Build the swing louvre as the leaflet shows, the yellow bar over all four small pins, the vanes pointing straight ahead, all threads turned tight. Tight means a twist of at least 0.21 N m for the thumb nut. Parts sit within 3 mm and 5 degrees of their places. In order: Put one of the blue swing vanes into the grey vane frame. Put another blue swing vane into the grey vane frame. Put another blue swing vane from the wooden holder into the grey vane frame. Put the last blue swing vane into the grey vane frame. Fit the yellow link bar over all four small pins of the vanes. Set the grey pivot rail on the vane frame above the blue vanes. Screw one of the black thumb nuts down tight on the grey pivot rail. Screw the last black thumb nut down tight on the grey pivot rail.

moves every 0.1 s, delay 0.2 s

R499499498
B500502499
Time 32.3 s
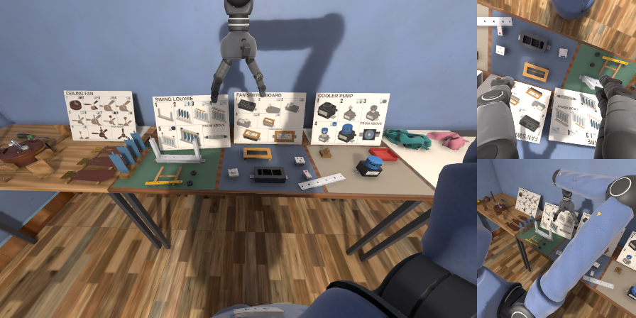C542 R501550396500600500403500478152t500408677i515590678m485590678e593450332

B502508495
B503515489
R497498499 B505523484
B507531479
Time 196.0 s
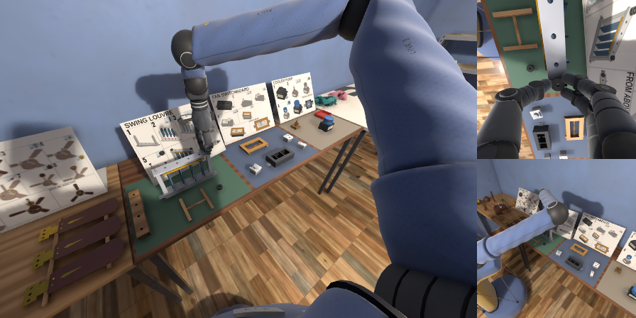C542 R466603386500600500456500590017t500479677i515519678m485519678e572494370

R500499499500471500500i500504500e499494497
R499499499500461500500i500503500
R500499500500455500500e497491496
R500499499500452500500
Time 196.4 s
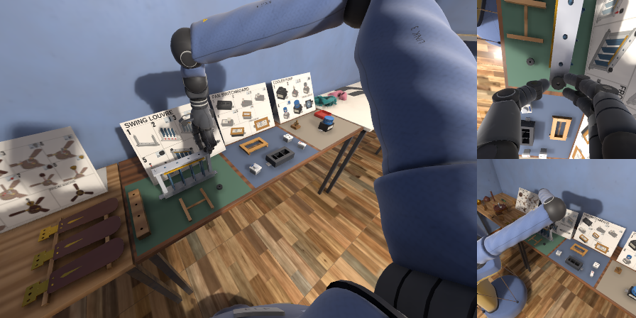C542 R467602386500600500433500574025t500475677i515523678m485524678e571488368

R500498499500451500500e497489494
R500499499500452500500
R499498500500454500500
R499499500500455500500
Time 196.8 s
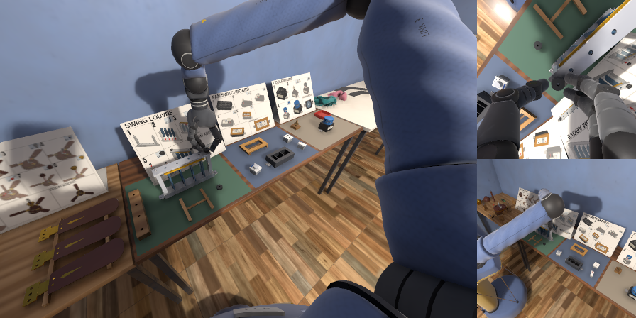C542 R467603386500600500401500515027t500474677i515524678m485524678e569484365

R499499500500453500500
R499499499500450500500
R499498499500449500500
R498498499500449501500e494488492
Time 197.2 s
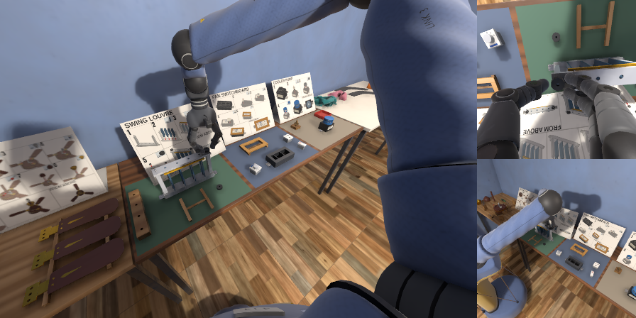C542 R467603387500600500414500448027t500474677i515524678m485524678e568480363

R498499500500450500500
R498498499500449500500
R498499499500449501500e493488492
R499499499500450501500
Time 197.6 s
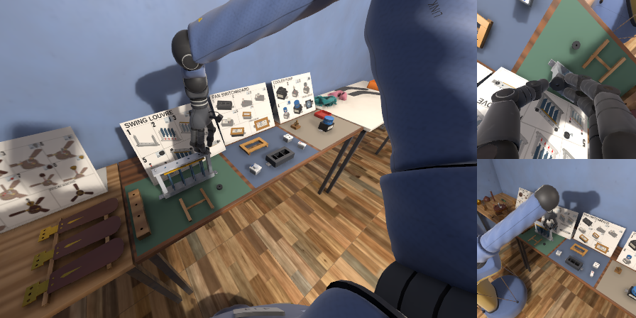C542 R466602387500600500472500404027t500474677i515524678m485525678e565474360

R499498498501450500500
R498498498501449500500e490487490
R498498498500449500500
R498499498500449500500e490487490
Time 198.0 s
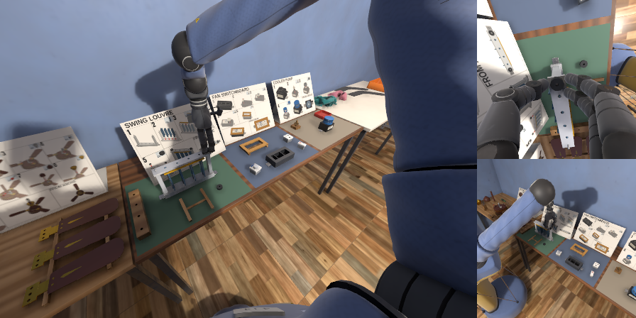C542 R466603387500600500545500411027t500474677i515524678m485525678e561469356

R499499498500450501500
R499499498500449501500e490487489
R499499498500449500500
R499499498500449500500
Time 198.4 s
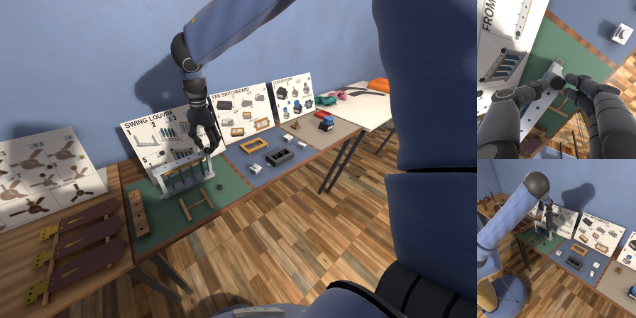C542 R466603387500600500594500465027t500474677i515524678m485525678e557462351

R500500498500449500500e489489489
R500500498500449501500
R500500497500449500500e486489488
R500500498500448500500
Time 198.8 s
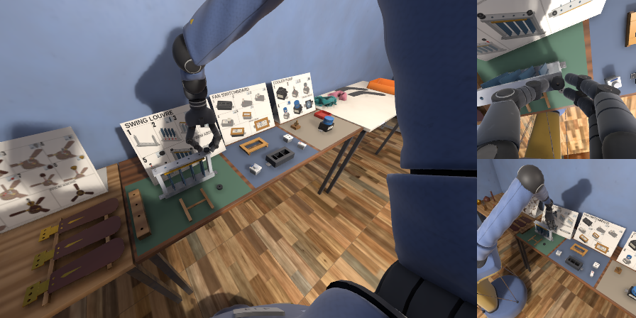C542 R466603387500600500592500538027t500474677i515524678m485525678e552456345

R500500497500455500500e486491489
R500499498500475500500
R500499499500493500500
hold
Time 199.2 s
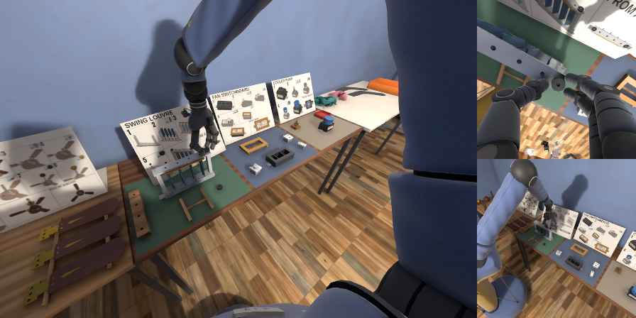C542 R466604386500600500544500590027t500474677i515524678m485525678e546451339

hold
hold
R499499499500501500500t500503500i500497500m500498500e504505506
R499499499500503500500t500506500i500489500m500489500e508508510
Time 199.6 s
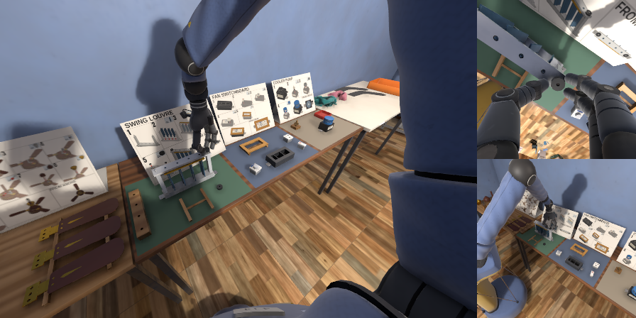C542 R466604386500600500538500593027t500474677i515524678m485525678e546451339

R500499500500505500500e509510512
R500499500500507500500t500506500i500499500m500495500e510512513
R499499499500515500500t500503499i500498499m500500499e517520520
R498499499500525500500t500508497i500496498m500498498e524530529
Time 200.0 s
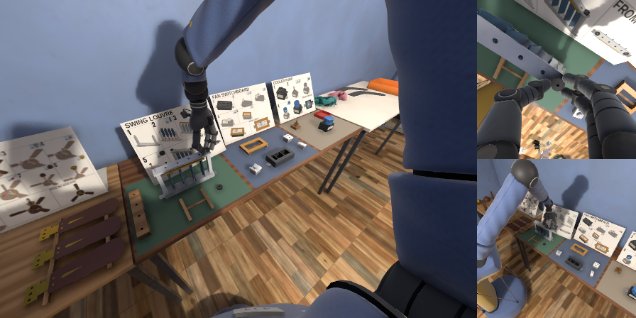C542 R466604387500600500542500591018t500478677i515519679m485518679e549453341

R499499500500537500500t500510496i500491497m500494497e524533530
R499499501500546499500m500492497
R499499501500550499500t500510496i500492497m500493498
R499499500501551499500
